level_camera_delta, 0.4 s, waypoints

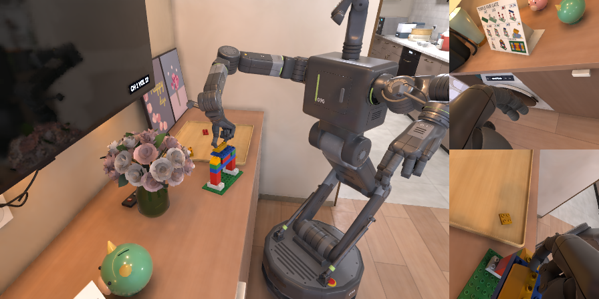R -19 524 1019, -3 99 -16, 52 15 84, 36, tips 15 11 113, 15 80 113, 7 45 63, -10 43 56, -22 42 51. L 392 365 546, 0 100 0, 84 0 54, 77, tips 15 0 124, 24 -93 126, 6 -93 125, -10 -40 66, -21 -39 60. Base. Camera 692, 0 47 88, 100 0 0

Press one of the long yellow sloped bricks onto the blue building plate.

R501501501501501500485t502526491i503477493m500499501r500500500l501499500 L499500500499500500501t499501500i500499500m500500500r500500499l500500500 B500500500
